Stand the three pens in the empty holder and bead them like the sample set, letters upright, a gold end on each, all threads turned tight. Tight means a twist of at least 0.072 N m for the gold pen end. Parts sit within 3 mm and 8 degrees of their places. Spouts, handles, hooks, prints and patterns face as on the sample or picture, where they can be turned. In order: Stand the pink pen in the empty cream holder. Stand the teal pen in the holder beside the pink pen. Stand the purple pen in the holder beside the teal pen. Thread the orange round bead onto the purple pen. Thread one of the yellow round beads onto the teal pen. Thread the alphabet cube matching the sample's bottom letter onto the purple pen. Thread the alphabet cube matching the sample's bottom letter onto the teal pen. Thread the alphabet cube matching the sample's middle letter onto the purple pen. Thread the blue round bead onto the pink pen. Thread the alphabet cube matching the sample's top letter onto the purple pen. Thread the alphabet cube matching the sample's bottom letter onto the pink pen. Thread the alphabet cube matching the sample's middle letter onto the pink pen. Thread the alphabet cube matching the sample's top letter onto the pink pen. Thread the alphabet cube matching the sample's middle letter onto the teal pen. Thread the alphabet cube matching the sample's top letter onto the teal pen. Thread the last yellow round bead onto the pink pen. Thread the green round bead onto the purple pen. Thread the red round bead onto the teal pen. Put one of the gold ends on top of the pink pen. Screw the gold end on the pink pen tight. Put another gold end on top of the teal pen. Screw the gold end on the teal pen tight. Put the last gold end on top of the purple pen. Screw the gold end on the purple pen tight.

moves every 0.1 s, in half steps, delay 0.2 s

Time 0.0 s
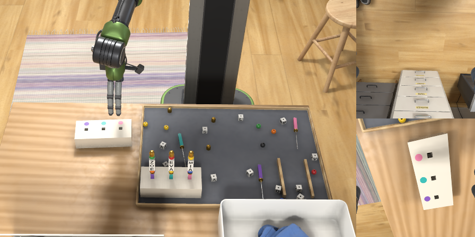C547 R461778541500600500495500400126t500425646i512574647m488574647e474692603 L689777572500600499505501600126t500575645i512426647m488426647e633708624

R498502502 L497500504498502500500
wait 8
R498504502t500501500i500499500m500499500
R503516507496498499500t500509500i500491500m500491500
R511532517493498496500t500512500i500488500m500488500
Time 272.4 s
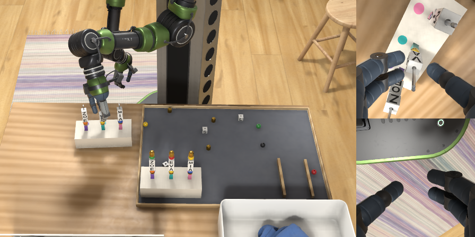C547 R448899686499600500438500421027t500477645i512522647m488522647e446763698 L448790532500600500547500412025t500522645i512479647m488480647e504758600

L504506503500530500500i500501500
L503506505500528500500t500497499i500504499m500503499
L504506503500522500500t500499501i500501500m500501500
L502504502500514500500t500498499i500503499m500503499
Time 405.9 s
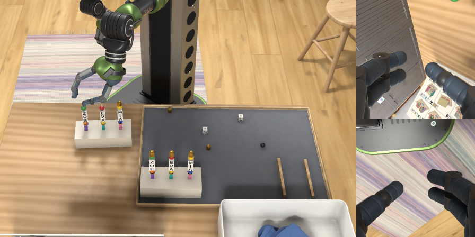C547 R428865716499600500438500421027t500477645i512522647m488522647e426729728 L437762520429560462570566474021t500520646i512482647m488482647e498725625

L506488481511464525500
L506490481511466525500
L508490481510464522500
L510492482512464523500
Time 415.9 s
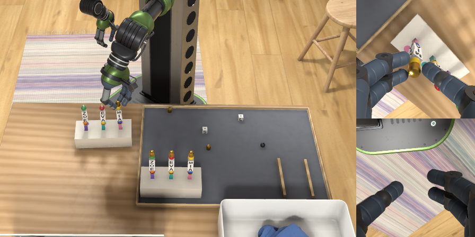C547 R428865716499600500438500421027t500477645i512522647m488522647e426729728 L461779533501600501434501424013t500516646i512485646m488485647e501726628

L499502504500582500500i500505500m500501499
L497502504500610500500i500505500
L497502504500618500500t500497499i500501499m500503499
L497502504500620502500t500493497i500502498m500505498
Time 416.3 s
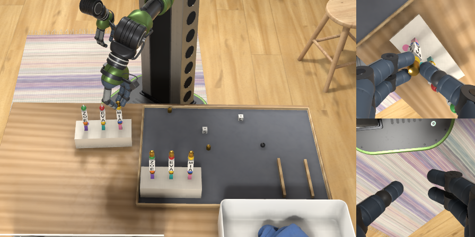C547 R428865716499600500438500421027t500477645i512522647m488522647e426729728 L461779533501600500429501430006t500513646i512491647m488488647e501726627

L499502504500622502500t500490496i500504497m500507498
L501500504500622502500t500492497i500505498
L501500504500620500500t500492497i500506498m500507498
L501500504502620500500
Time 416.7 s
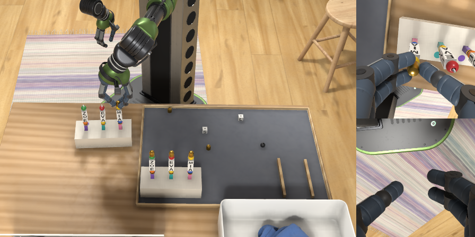C547 R428865716499600500438500421027t500477645i512522647m488522647e426729728 L461779534501600500400501497004t500512645i512491646m488489647e501723618

L501500506502614500500t500494498i500505498m500506498
L501498504502582500500t500498499i500501499m500502499
L501498504502538500500t500501500i500499500m500499500
L500500502500474500500t500502500i500497500m500498500
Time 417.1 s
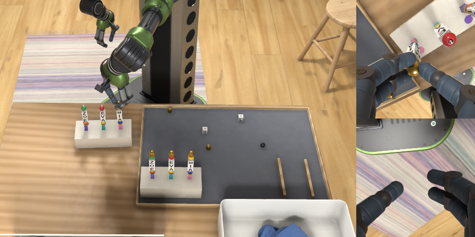C547 R428865716499600500438500421027t500477645i512522647m488522647e426729728 L461779534500600500425501566004t500511645i512492646m488489647e497717606

L500500500500420500500t500503500i500496500m500497500
L500500500500388500500t500503500m500497500
L500500500500376500500i500497500m500497500
L498500500498376500500i500497500
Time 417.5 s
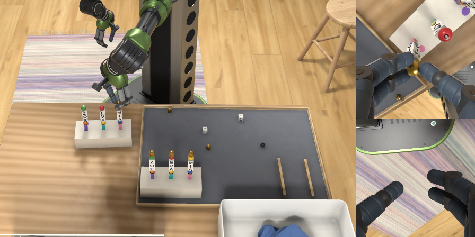C547 R428865716499600500438500421027t500477645i512522647m488522647e426729728 L461779534500600500423500563008t500514645i512489646m488487647e497718606

L498500498498376502500
L500500498498376502500
L502502498498376502500t500501500
L502502500498376500500
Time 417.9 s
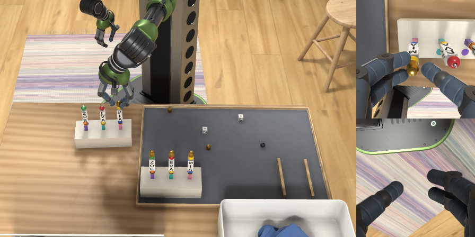C547 R428865716499600500438500421027t500477645i512522647m488522647e426729728 L461779533501600500400501491014t500516645i512486646m488484647e501723618

L502500500498384502500t500496500i500504500m500505499
L500500500498422502500m500506499
L500500500498474502500t500495500i500504500m500506500
L498502502500536500500t500495500i500505500m500505500
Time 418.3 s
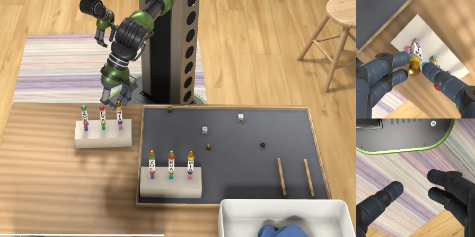C547 R428865716499600500438500421027t500477645i512522647m488522647e426729728 L461779533501600501435501424014t500516645i512485646m488485647e501726627

L499502504500582498500t500501500i500505500m500499500
L499502504500610500500t500498499i500501499m500502499
L499502504500620502500t500495497i500502498m500504498
L497502504500622502500t500491496i500504497m500507497
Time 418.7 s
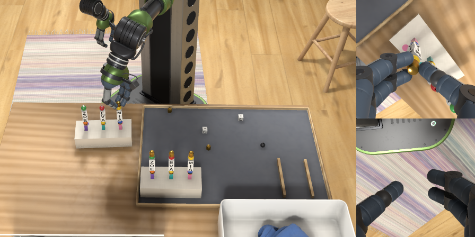C547 R428865716499600500438500421027t500477645i512522647m488522647e426729728 L461779533501600500429501430006t500512646i512489647m488489647e501726627

L499502504500620502500t500491497i500506498
L499500504500620500500t500492497
L501500504502620500500
L501500504502620500500
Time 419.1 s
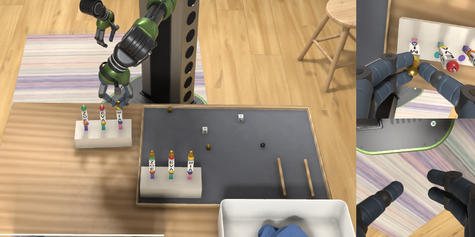C547 R428865716499600500438500421027t500477645i512522647m488522647e426729728 L461779534501600500400501497004t500511645i512490646m488490646e501723618

L501500504502612500500
L501500504502578500500
hold
L501500504500512500500
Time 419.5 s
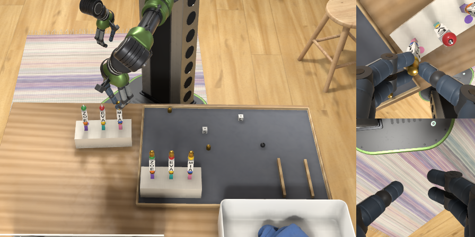C547 R428865716499600500438500421027t500477645i512522647m488522647e426729728 L461779534500600500424501566004t500511645i512490646m488490646e497717606

hold
hold
L500500502
Lt500495498i500503498m500504498
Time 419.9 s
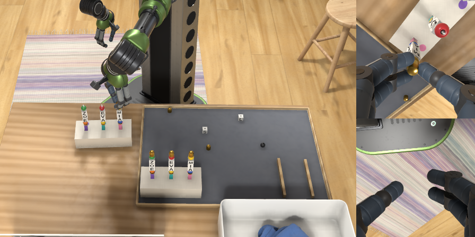C547 R428865716499600500438500421027t500477645i512522647m488522647e426729728 L461779534500600500437500578004t500511645i512490646m488490646e496716604

L500500500500504500500t500499500i500501500m500501500
L500500502500494500500t500501500i500499500m500499500
L500500500500454500500t500503500i500498500m500498500
L500500500500412500500t500503500i500497500m500497500
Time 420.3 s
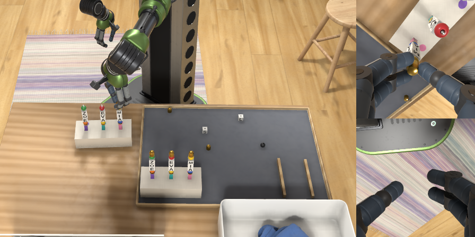C547 R428865716499600500438500421027t500477645i512522647m488522647e426729728 L461779534500600500438500578005t500511645i512489646m488489646e496716603

L500500500500384500500i500497500
L500500500498376502500m500498500
L500500500498376502500t500501500i500498500
L500500500498376502500t500501500m500499500
